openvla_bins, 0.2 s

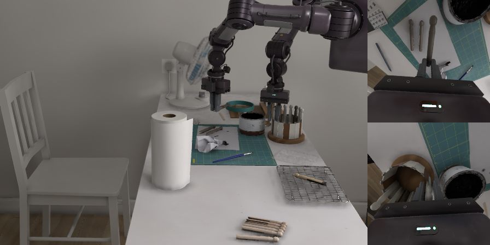R 368 -15 2049, -1 95 30, -95 -10 30, 21. L 127 -58 2018, 0 95 31, 78 20 -60, 11. Base. Camera 687, 0 -95 -31

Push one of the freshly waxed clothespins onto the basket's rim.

128 98 118 128 128 129 50 131 128 128 130 130 125 1 128 128 128
